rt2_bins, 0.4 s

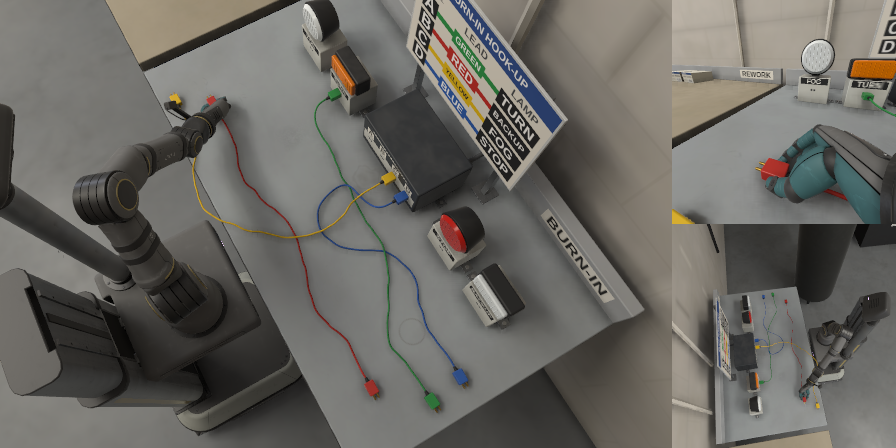R 321 446 12, 0 69 -72, 100 1 0, 8, tips 13 26 104, 13 54 105, 5 37 54. Base. Camera 241 -357 1255, 15 28 -95, 87 -49 0

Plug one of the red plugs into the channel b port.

0 129 126 146 127 128 127 255 128 128 128 128 128 128 128 129 127 128 128 128
